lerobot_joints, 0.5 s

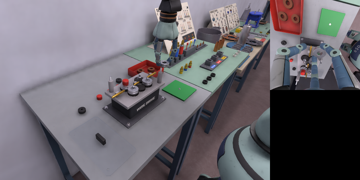R joints 8 12 113 1 48 -169, 413 -60 170, 0 0 -100, -94 33 0, 43, tips 0 -35 146, 23 11 154, -25 12 154. Torso joints 292. Base. Camera 68 484 467, 54 -60 -59, -73 -68 3
{"j1.pos": 8.0, "j2.pos": 11.5, "j3.pos": 113.4, "j4.pos": 0.9, "j5.pos": 48.2, "j6.pos": -169.3, "grip.pos": 31, "thumb_x.pos": 0.0, "thumb_y.pos": -35.0, "thumb_z.pos": 146.5, "index_x.pos": 23.5, "index_y.pos": 11.2, "index_z.pos": 153.6, "middle_x.pos": -25.4, "middle_y.pos": 12.3, "middle_z.pos": 154.1, "t1.pos": 291.7, "forward.pos": 0.0, "left.pos": 0.0, "turn_left.pos": 0.0}

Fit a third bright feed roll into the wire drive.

{"j1.pos": -4.5, "j2.pos": 18.4, "j3.pos": 106.1, "j4.pos": -0.7, "j5.pos": 48.4, "j6.pos": -167.6, "grip.pos": 20, "thumb_x.pos": 0.0, "thumb_y.pos": -35.0, "thumb_z.pos": 146.0, "index_x.pos": 10.0, "index_y.pos": 9.6, "index_z.pos": 150.3, "middle_x.pos": -11.8, "middle_y.pos": 10.3, "middle_z.pos": 151.0, "t1.pos": 291.7, "forward.pos": -0.1, "left.pos": 0.0, "turn_left.pos": 0.0}
